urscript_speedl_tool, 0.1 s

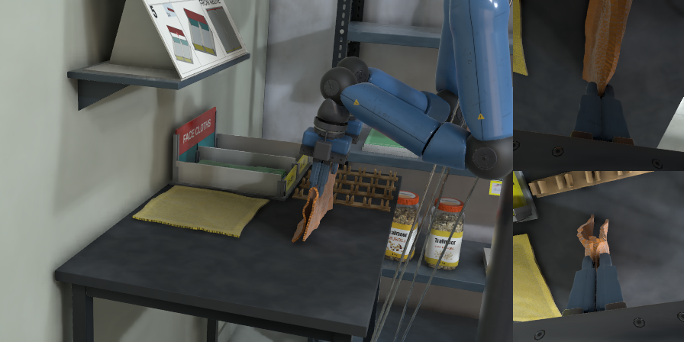R 200 457 1541, -12 99 3, 96 12 -27, 6. L 152 457 1374, -12 99 3, 95 12 -28, 5. Base. Camera 1395, 2 30 96, 100 -6 0

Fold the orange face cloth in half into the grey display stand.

speedl(in_tool([0.016, -0.092, -0.101, 0.38, 0.01, 0.00]), a=5) # right
rq_move(241) # right
speedl(in_tool([0.018, -0.093, -0.105, 0.39, -0.03, -0.04]), a=5) # left
rq_move(243) # left
set_base([0.000, 0.000, 0.00])
